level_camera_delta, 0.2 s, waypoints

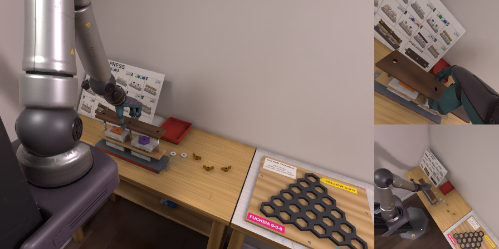R -181 533 777, 5 100 -3, 42 0 91, 50, tips 15 21 124, 24 86 126, 7 86 125, -11 43 56, -22 42 51. Base. Camera 700, 5 56 83, 100 -8 0

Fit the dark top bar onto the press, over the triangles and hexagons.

R501500500500500500485t502526493i499486499m499487498r500500500l500500500 B500500500
